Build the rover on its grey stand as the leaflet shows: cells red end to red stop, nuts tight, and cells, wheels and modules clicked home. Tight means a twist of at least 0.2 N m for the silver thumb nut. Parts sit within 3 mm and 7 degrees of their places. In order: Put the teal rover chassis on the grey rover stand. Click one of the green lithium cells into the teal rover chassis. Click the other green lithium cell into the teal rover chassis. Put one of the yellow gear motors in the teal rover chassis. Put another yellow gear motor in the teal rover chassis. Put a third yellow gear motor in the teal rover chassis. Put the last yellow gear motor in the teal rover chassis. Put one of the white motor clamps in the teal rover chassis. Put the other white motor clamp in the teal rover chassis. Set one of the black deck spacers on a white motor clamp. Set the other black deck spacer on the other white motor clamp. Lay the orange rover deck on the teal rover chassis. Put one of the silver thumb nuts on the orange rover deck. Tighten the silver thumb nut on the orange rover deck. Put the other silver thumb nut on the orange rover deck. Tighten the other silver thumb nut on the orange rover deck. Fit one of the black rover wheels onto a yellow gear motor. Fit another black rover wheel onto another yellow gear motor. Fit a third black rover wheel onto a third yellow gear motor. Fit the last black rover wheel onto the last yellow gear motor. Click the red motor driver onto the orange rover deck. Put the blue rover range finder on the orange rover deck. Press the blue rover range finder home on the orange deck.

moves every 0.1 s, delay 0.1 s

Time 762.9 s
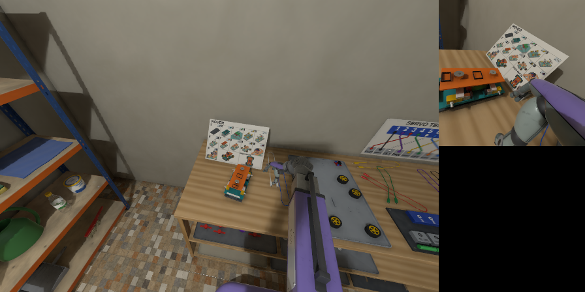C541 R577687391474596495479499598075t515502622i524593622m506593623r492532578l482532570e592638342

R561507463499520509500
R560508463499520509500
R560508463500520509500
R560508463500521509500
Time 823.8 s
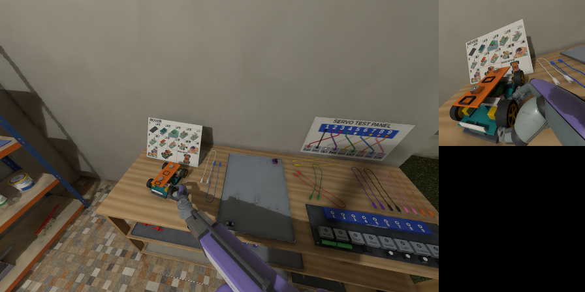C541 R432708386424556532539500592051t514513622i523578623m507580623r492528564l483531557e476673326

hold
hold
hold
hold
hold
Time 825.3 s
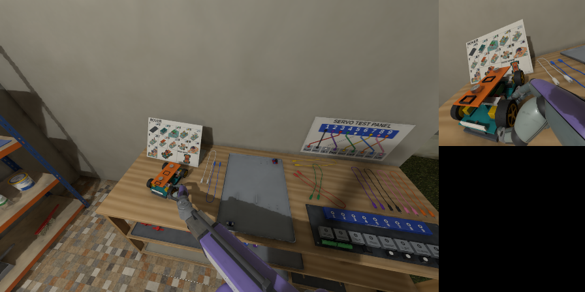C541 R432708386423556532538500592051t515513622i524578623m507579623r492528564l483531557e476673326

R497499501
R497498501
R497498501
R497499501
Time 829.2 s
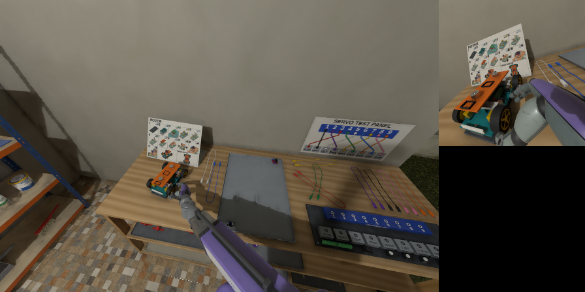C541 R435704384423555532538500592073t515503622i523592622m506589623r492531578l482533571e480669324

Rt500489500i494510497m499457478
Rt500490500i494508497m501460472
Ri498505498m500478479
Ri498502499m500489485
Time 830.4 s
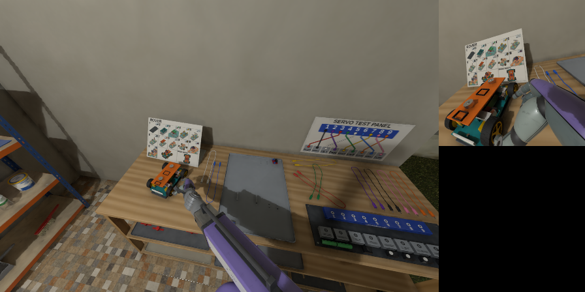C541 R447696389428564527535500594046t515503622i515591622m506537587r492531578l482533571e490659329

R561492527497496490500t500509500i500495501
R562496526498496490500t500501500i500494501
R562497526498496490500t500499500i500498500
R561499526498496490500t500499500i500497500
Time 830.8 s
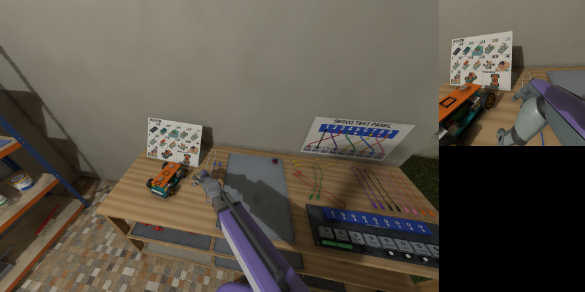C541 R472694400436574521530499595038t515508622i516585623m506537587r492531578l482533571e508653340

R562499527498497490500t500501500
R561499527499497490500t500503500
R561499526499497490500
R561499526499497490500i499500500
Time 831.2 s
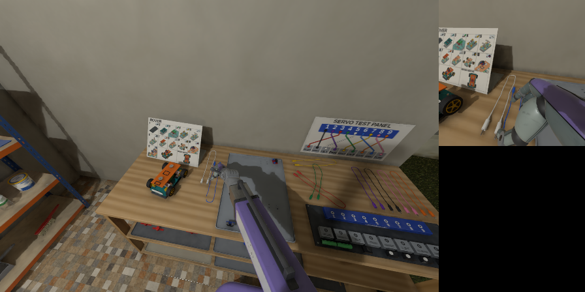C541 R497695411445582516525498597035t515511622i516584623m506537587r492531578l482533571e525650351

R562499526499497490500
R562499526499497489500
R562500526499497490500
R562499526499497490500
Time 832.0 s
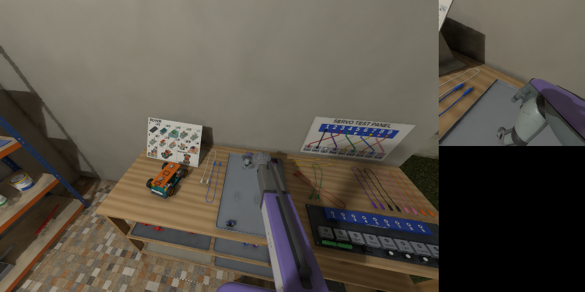C540 R547692434468594508514496599034t515512622i515584623m506537587r492531578l482533571e560643377

R562499526500497489500
R561500525500497489500
R560501525500497490500
R560502525500497490500
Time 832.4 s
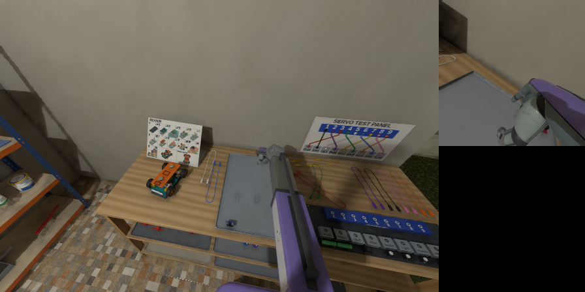C540 R572693445481598507509495599034t515512622i515584623m506537587r492531578l482533571e578642389

R559503525501497490500
R555506523501497490500
R548510519501497491500
R537515515501498492500
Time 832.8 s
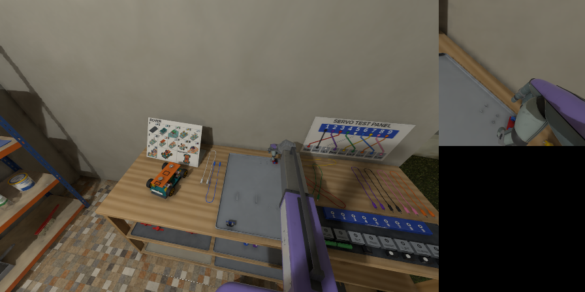C540 R595696455494600506503494600034t515512622i515584623m506537587r492531578l482533571e594644400

R524516509501499494500
R512516504500499496500
R504512500
R500505499
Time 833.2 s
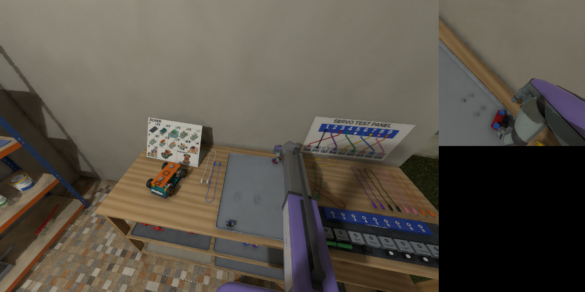C540 R601703458500600506501494600034t515512622i515584623m506537587r492531578l482533571e598650403

R500500499501500499500
R500499499
hold
hold
hold
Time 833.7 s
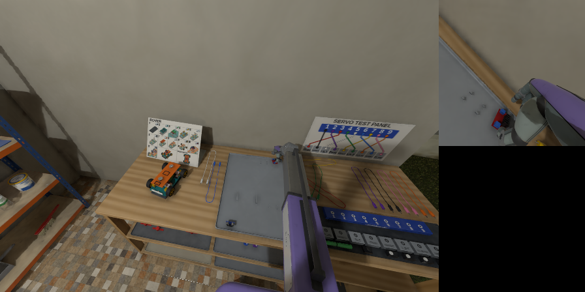C540 R601703458500600507501493600034t515512622i515584623m506537587r492531578l482533571e597650402

hold
hold
R499498499
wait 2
R500499499
hold
R500500499
R500508499
R500517499500499500500
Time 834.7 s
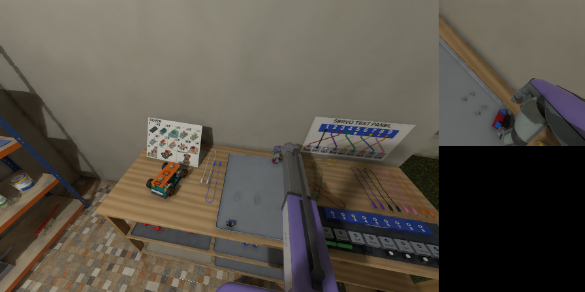C540 R601703458500600507501493600034t515512622i515584623m506537587r492531578l482533571e597651402

R500521499
R501519499
R501511500
hold
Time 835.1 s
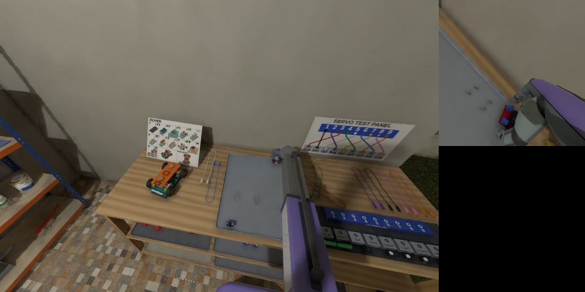C540 R601711458500600507500493600034t515512622i515584623m506537587r492531578l482533571e597658403

hold
Ri500495500
Rt500503500i500492500
Rt500507500i500490500
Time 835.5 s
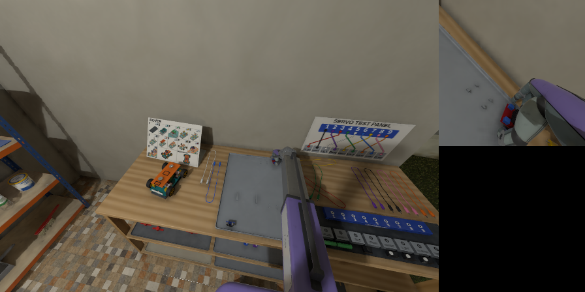C540 R601712458500600507500493600032t515512622i515581623m506537587r492531578l482533571e597658403

Rt500510500i500489500
Rt500509500i500490500
Rt500506500i500497500
Rt500499499i501497500m500499499r500500499l501500500
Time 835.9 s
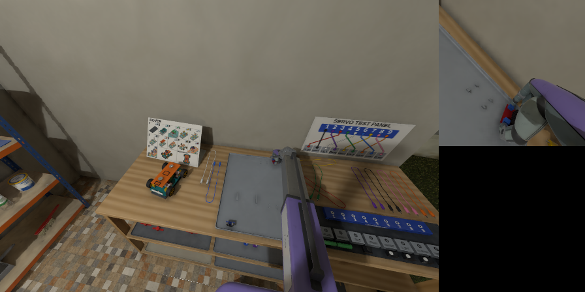C540 R601712458500600507500493600020t515519623i515572623m506537587r492531578l482533571e597658403

Rt501506498i502490499m500498496r500499496l501499497
Rt501514496i502483497l502499496
Ri502485497m500498496r500499496l502499496
Rt501519496i502481496m500498496r500499496l502499496
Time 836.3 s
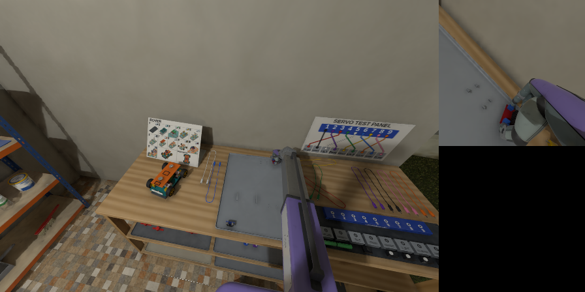C540 R601712458500600507500493600018t515519622i515569623m506535584r492530575l483532567e597658403

Rm500498496r500499496l501499496
Rt502519495m500499496r500499496l501499496
Rm500499496r500499496l501499496
R495495497m500499496r500499496
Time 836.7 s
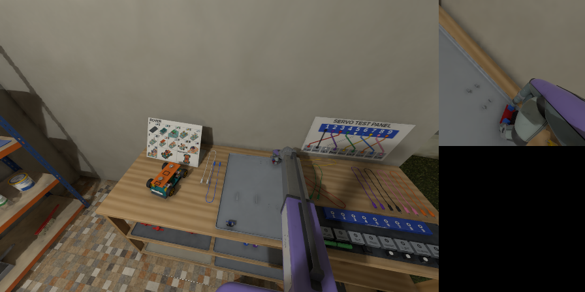C540 R601712458500600507500493600016t515520622i515569623m507533579r492529571l484530562e597658403

R486486495500498500500i503481496m500499496r500499496l500500498
R471480492500495500500m500499496r500499496
R453481488500491500500m500499496r500500496l500501499
R439485485500489500500
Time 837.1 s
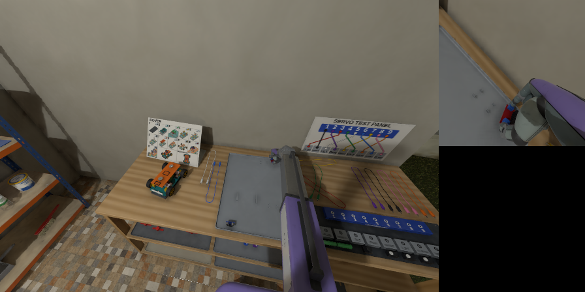C540 R593707456500600507495493600016t515520622i515569623m507532574r492528567l483530559e589653400

R435487483500489500500m500500497l500501499
R435487483500489501500r499500497
R434487483500488501500
R435488483499488501500
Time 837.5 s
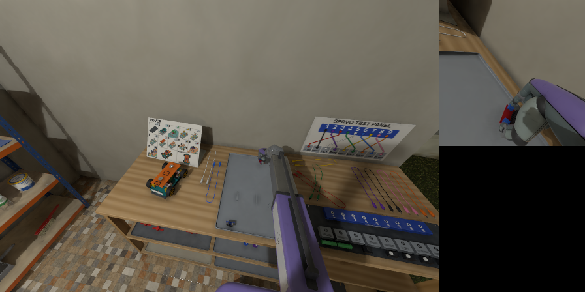C540 R567702449499600507480493598016t515520622i515569623m507532571r492528565l483531557e570648394

R435488483499488500500
R435487483500488501500
R436487483500489501500
R435487483500488501500
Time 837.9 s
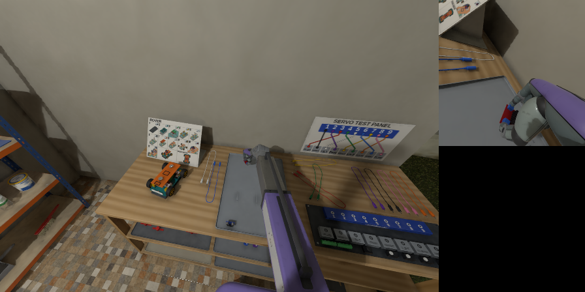C540 R540697443498600506464494593016t515520622i515569623m507532571r492528564l483531557e551644389

R435487483499488501500
R434487483499488501500
R436487483500489500500
R435487483500489500500
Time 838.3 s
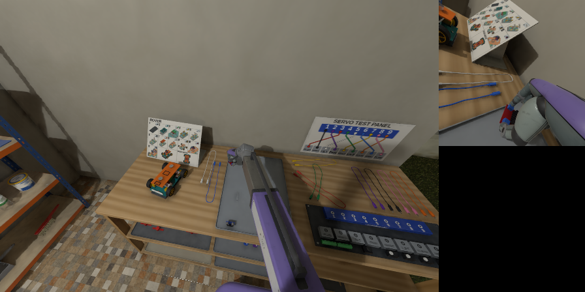C541 R513696434498600505450494586016t515520622i515569623m507532571r492528564l483531557e532643383

R436487483500489501500
R436487484500488501500
R436487483500488501500
R435487483499488501500
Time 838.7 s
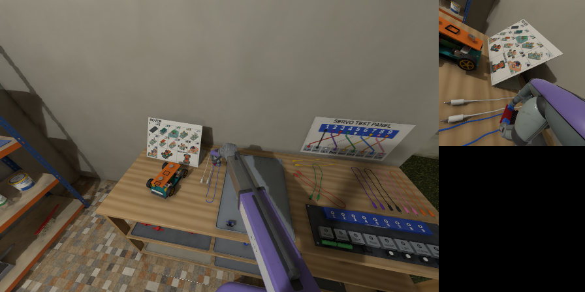C541 R487691427497600505436494577016t515520622i515569623m507532571r492528564l483531557e512639381

R434487483499488501500
R435487484500489501500
R435487483500489501500
R435488483500488501500
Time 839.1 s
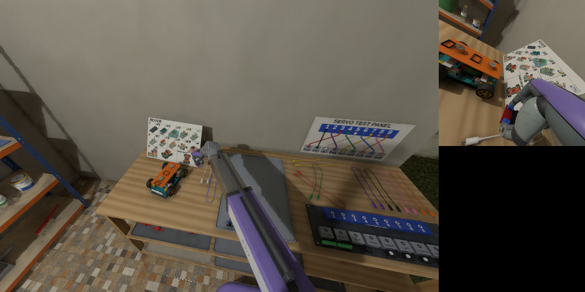C541 R460686420496600504425495566016t515520622i515569623m507532571r492528564l483531557e492635379

R435489483500488500500
R436491483500488500500
R440495484500489501500
R447500486500489501500
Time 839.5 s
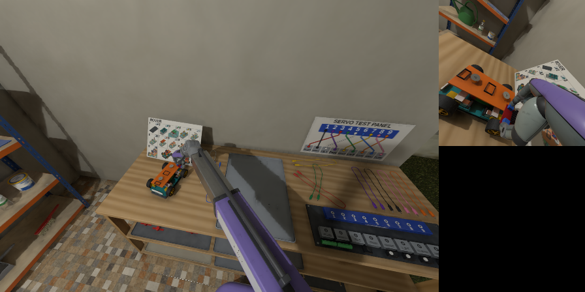C541 R434683414497600503415495553016t515520622i515569623m507532571r492528564l483531557e471632379

R458506489500491501500
R471511492500493501500
R486514496500496501500
R496512498500498500500
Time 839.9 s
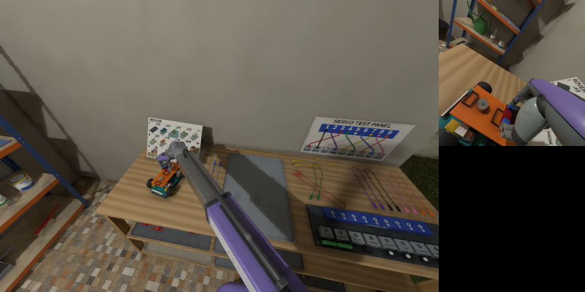C541 R418686410496600502409495542016t515520622i515569623m507532571r492528564l483531557e460636379

hold
hold
R501499500500500501500
hold
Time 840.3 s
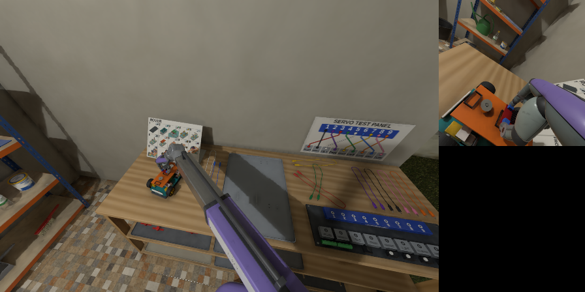C541 R417689410496600502409495541016t515520622i515569623m507532571r492528564l483531557e460638379

hold
R501498499
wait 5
R502498499
hold
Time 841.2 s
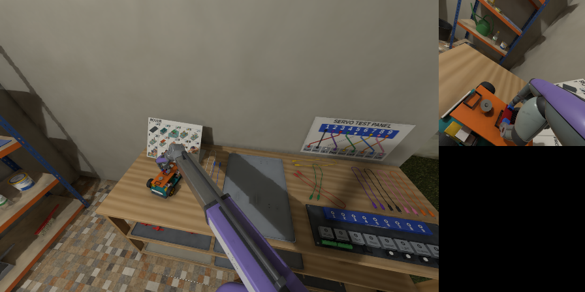C541 R417689410495600502409495541016t515520622i515569623m507532571r492528564l483531557e461638379

hold
hold
R501500499
R502502498500499499500
R502503497501499498500
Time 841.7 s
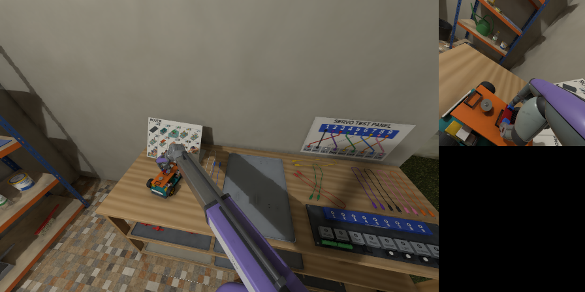C541 R418689410496600502409495541016t515520622i515569623m507532571r492528564l483531557e461638379

R501503497t502518496m500501499r500501498l501500500
R501503498
R501502499
R501502499
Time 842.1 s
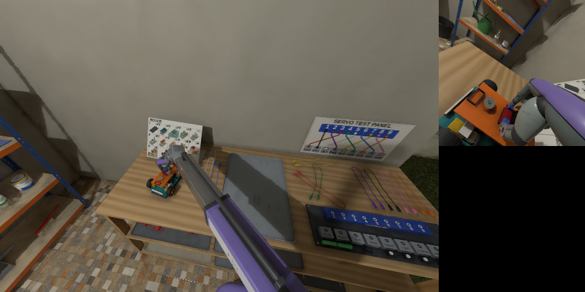C541 R418691409497600503409496540016t516520622i515569623m507533570r492529564l483531556e460639379

hold
R501501499
R501501499
R501502499
hold
R501499499
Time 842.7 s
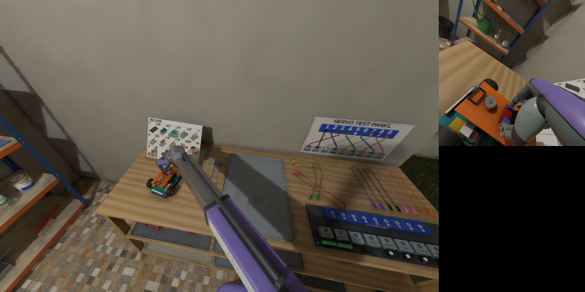C541 R418692409497600503409496540016t516520622i515569623m507533570r492529564l483531556e460640379

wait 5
R501498500
R501496500
R500496499500499500500
hold
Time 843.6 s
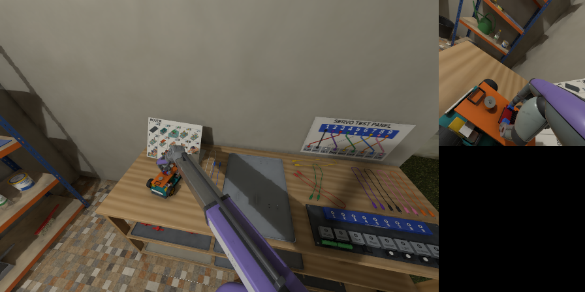C541 R418691409497600503408496540016t516520622i515569623m507533570r492529564l483531556e460639379

R499498499499499501500
R500500500
R501501500
R501502499
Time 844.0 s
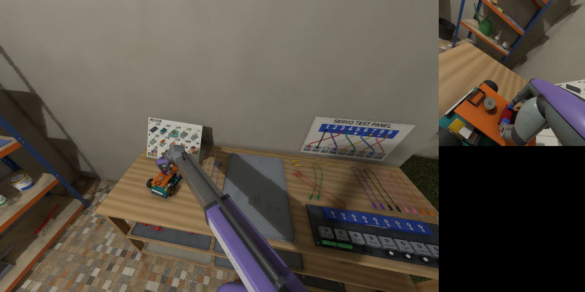C541 R418691409496600502408496539016t516520622i515569623m507533570r492529564l483531556e460640380

R501502499
hold
R501501499
hold
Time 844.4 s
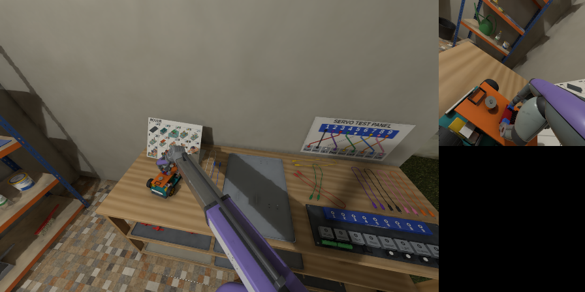C541 R418692409496600502408496539016t516520622i515569623m507533570r492529564l483531556e460640379

R501500499
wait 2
Rt500509498i501490498r500500499
Rt500499500i500499500r500500501
R501499499i500501500r499500500
Rr500500499
Rt500499500i500501500r500500499
hold
Rt500495500i500505500m500500501r500500501l500500501
Ri500507500m500502505r499501505l500500502
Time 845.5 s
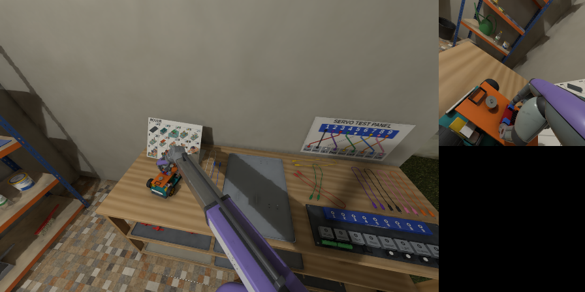C541 R418693409496600502408496539021t516517622i515573623m507533570r492529564l483531556e460641379

Rt500498500i500505500m500501510r499501506l500500508
Rt500501500m499502512l500499508
Rt500503500r500500506l500501509
Rm500502504r500500505
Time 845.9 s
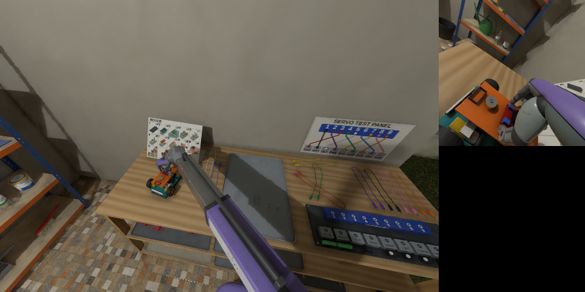C541 R418693409496600502408496539026t515515622i515578623m506535582r491530573l482530565e460641379

R502497503500500499500m500501503r500501503l500502505
R505494508498499497500m500501503r500501502
R506493509498499497500t500502500i500499500m500501503r500501502l500501503
R505496505t500505500i500495500
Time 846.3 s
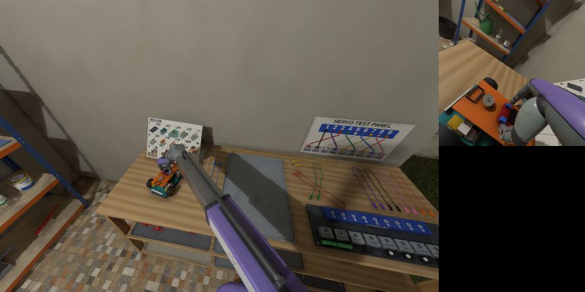C541 R419691412499600500408499539025t516517622i515578623m506536586r492531577l482532569e460639383

R502498500t500508500i500492500
Rt500509500
Rt499505500i500493500
Rt499503500
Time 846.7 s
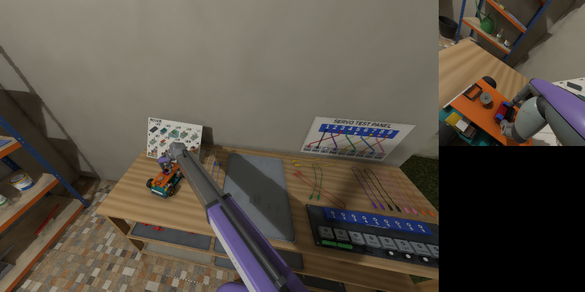C541 R419691412500600500408500538012t515526622i515570623m506536587r492531578l482532570e460638383

Ri500498500
Rt501506498i501492499m500499499r500500498l501500500
Rt500501500i500499500m500500501r500500499l500500501
Rt500501500i500498500
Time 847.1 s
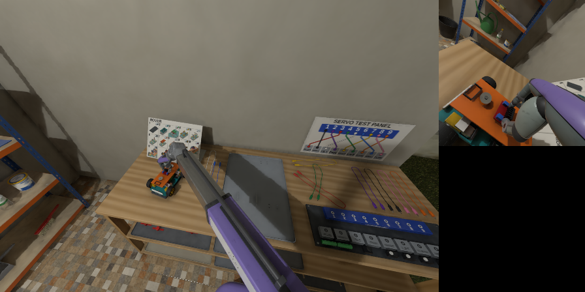C541 R419691412500600500408500538006t515529621i516563622m506536586r492531578l482532570e460638383

Rt500506499i500496499m500499498r500499498l500500499
Rt500504499i500497499m500498496r500499496l501500497
Ri500496499m500498496l502499496
Rm500498496r500499496l501499496
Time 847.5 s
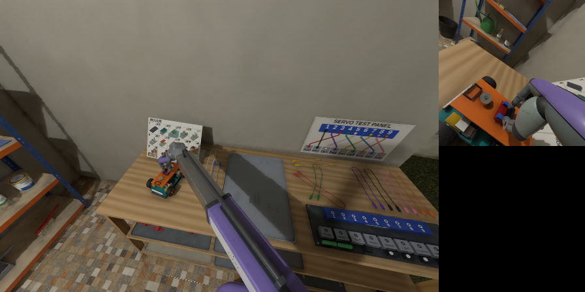C541 R419691412500600500408500538002t515531621i516562622m507535584r492530575l482531567e460638383

Rt501504499i501495499m500499496r500499496l501500497
Rt501505499i501495499m500498496r500499496l501500497
Rm500499496r500499496l501500497
Rt500503499i500499500m500499496r500499496l501500497
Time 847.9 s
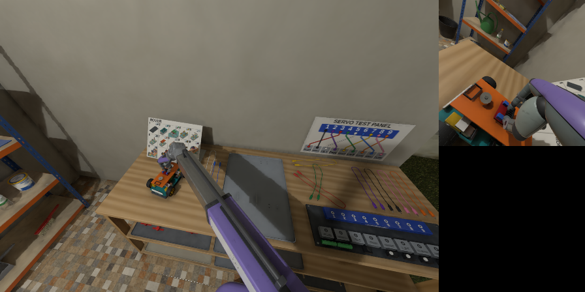C541 R419691412500600500408500538000t515533621i517557621m507533579r492529571l483531563e460638383

R500501500t500501500i499501501r500500496
R500504500t500499500i499503501m500501498l501500500
R501505499t500503500i500499500m500501500r500501499l501500502
R501504499t500505500i500498500m500501501r500501500
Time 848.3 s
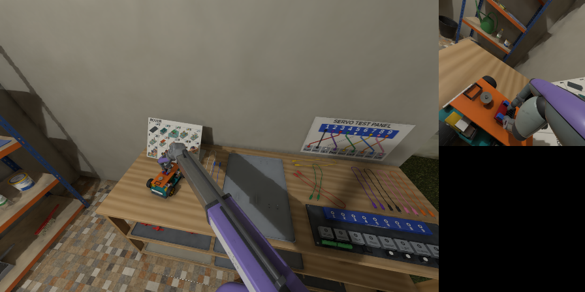C541 R419692412499600500408499539000t515533621i516557621m507533576r492529569l483531561e460639383

R500505499m500500502r499500500l500500502
R500506500t500503500i500499500m500500502r499500501l500500502
R500507500t500502500i500502500m500501503r499500501l500501503
R500509500m500501503r500501502l500501504
R499509500500500500500t500501500m500501503r500501502
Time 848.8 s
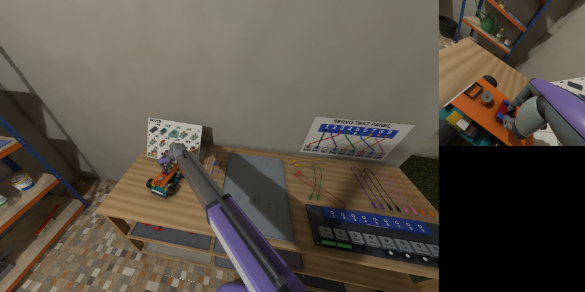C540 R419689415500600500408500539000t515534621i517556621m507534579r492530572l482531564e460637386

Ri500503501m500501503r500500502l501500503
Rm500501503l501500503
Rt500501501r500500501
Rl500501502
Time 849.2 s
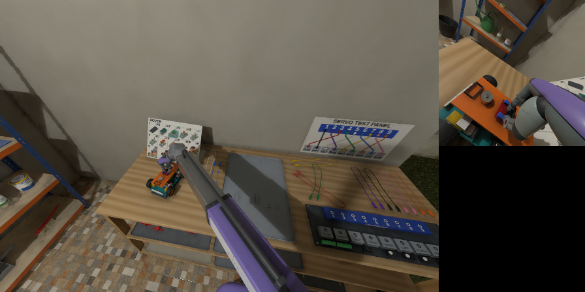C540 R419689415500600500408500539000t515534621i517556621m507535583r492530575l483531567e459637387

R499506500m500500501r500500501
R499502500l500501502
R499499500t500499501i499504501m500501501
R500499499t500493501i499510502m500501502r500501500
R500499499t499486501i498519502m500501502r500501501l500500502
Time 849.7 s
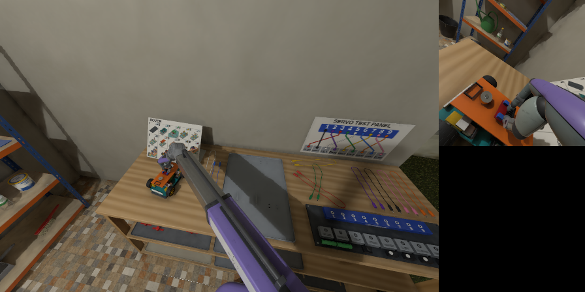C540 R419689415500600500408501539000t515533622i517557621m507535584r492530576l482532568e460636386

Rt500483500i499521501m500501502r500501501
Rt500484500i499517500
Ri500507500
Rt500497500
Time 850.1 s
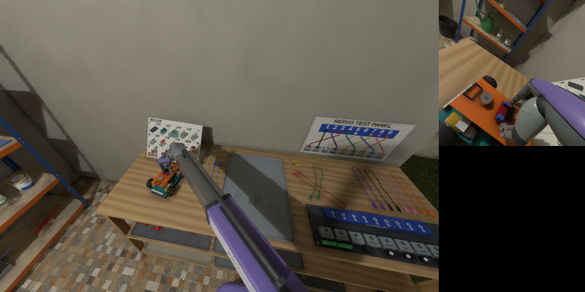C541 R419692412500600500408500539028t515516622i515580623m507537586r492532578l482532570e460639383

hold
Rt500501500
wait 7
R501495499
R501486499
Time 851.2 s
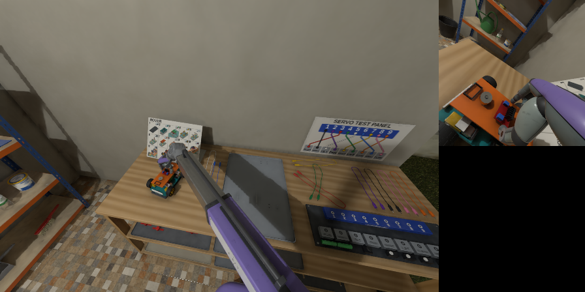C541 R419691412500600500408500539029t515515622i515581623m507537586r492532578l482532570e460639383

R501480499
R501480499
R501486499
R501493499
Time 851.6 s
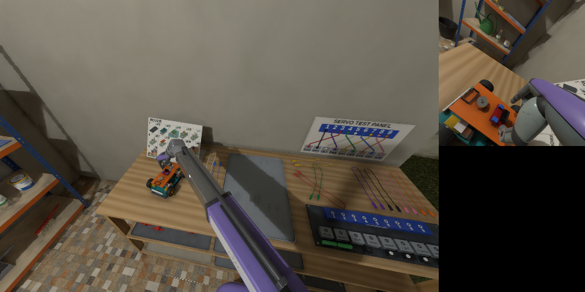C541 R419685412500600500408500539029t515515622i515581623m507537586r492532578l482532570e460633383

hold
hold
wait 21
B495502500
B484507500
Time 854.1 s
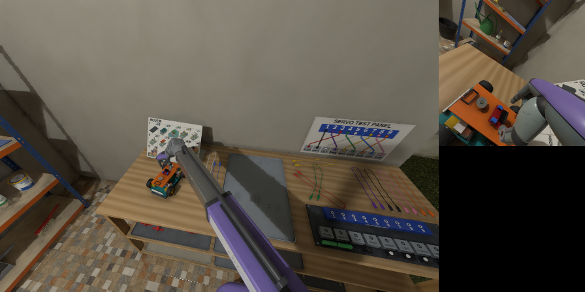C541 R419685411500600500408500539029t515515622i515581623m507537586r492532578l482532570e460633382

B470512500
B459517500
B453519500
R503499501 B453520501
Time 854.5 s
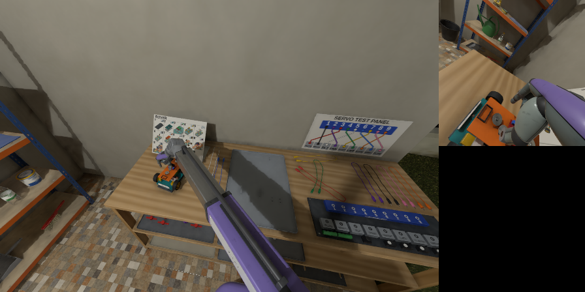C541 R414683409500600500408500539029t515515622i515581623m507537586r492532578l482532570e456631380

B460517501
B471512500
B486505500
hold
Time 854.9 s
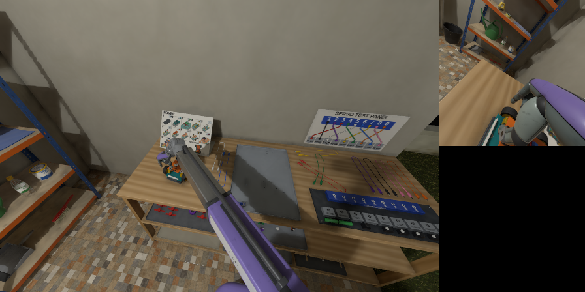C540 R417683410500600500408500539029t515515622i515581623m507537586r492532578l482532570e458632382

hold
hold
hold
hold
